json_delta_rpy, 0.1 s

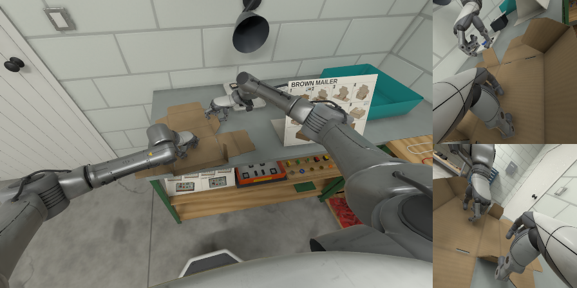R 740 -152 856, 6 28 -96, 20 94 28, 27, tips 15 21 121, 16 82 123, 7 47 80, -11 43 72. L 623 -7 787, 1 -1 -100, -66 75 -1, 28, tips 15 -20 122, 16 -82 124, 7 -47 80, -11 -43 72. Base. Head -13 51. Camera 126 -18 1442, 61 -14 -78, -23 -97 0

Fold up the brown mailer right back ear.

{"right": {"position": {"x": -0.4, "y": 10.8, "z": 1.4}, "grip": 0.21}, "left": {"grip": 0.30}}
